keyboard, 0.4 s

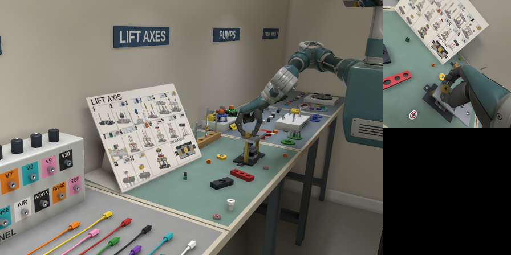R 226 383 1325, 2 100 0, -95 2 32, 22, tips 15 29 124, 24 66 125, 6 67 125, -9 40 62, -21 39 56. Base. Camera 504, 1 27 96, 100 -5 0

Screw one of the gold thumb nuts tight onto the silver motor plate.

> d1 f5 q34 x18 thumb 0 8 -3 index -1 -5 -1 middle 0 -4 -2 ring 0 0 -2 little 0 0 -2
